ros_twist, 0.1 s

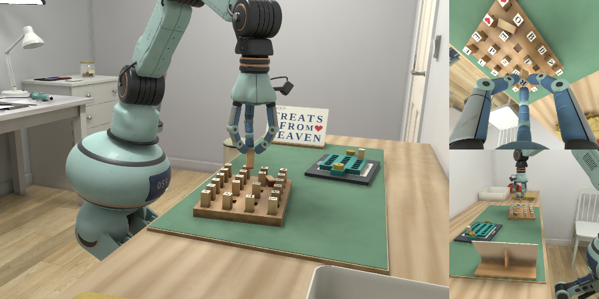R 422 -360 137, 0 0 -100, 40 -92 0, 18, tips 0 -18 146, 14 8 146, -15 8 146. Base. Camera 652 -1195 345, -31 92 -24, 94 33 3

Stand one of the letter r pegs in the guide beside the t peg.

twist: {linear: {x: 0.120, y: 0.208, z: 0.000}, angular: {x: -0.01, y: 0.00, z: 1.48}}
gripper: {position: 0.015}
thumb: {thumb_x: 0.000, thumb_y: 0.000, thumb_z: 0.000}
index: {index_x: 0.000, index_y: 0.000, index_z: 0.000}
middle: {middle_x: 0.000, middle_y: 0.000, middle_z: 0.000}
cmd_vel: {linear: {x: 0.000, y: 0.000}, angular: {z: 0.00}}
